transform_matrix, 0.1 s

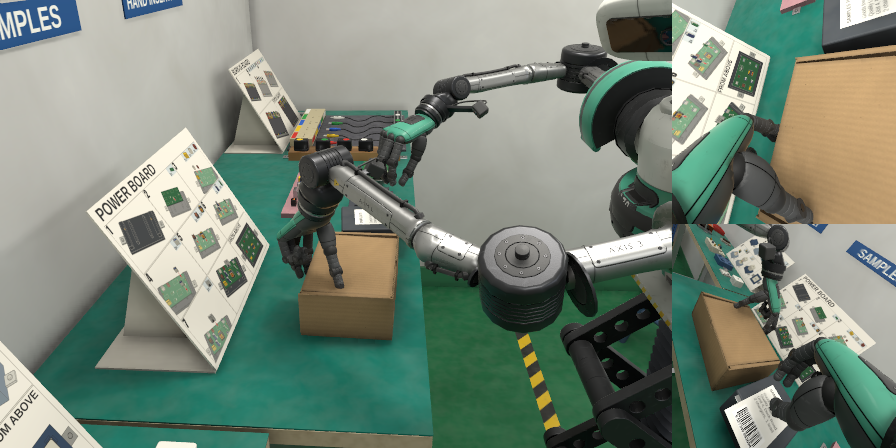R 480 -248 162, 23 22 -95, 70 64 32, 20, tips 15 30 124, 24 64 125, 6 65 125, -10 40 66, -21 39 60. L 609 -4 76, -16 17 -97, -64 74 23, 95, tips 16 9 124, 23 -102 126, 7 -102 125, -10 -40 66, -22 -39 59. Base. Camera 487 858 571, 10 -90 -42, -100 -9 -3
right matrix: -0.673 0.702 0.234 0.480 0.740 0.636 0.218 -0.248 0.004 0.320 -0.947 0.162; gripper: 0.020; thumb: 0.015 0.030 0.124; index: 0.024 0.064 0.125; middle: 0.006 0.065 0.125; ring: -0.010 0.040 0.066; little: -0.021 0.039 0.060
left matrix: -0.755 -0.636 -0.159 0.609 -0.655 0.736 0.167 -0.004 0.010 0.230 -0.973 0.076; gripper: 0.095; thumb: 0.016 0.009 0.124; index: 0.023 -0.102 0.126; middle: 0.007 -0.102 0.125; ring: -0.010 -0.040 0.066; little: -0.022 -0.039 0.059
base: 0.000 0.000 0.000

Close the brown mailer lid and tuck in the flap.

right matrix: -0.673 0.702 0.233 0.481 0.740 0.636 0.218 -0.247 0.005 0.319 -0.948 0.161; thumb: 0.015 0.029 0.124
left matrix: -0.759 -0.634 -0.149 0.609 -0.651 0.743 0.155 -0.002 0.012 0.215 -0.977 0.072; gripper: 0.084; thumb: 0.015 0.001 0.125; index: 0.024 -0.102 0.126; middle: 0.007 -0.096 0.125; ring: -0.010 -0.040 0.065
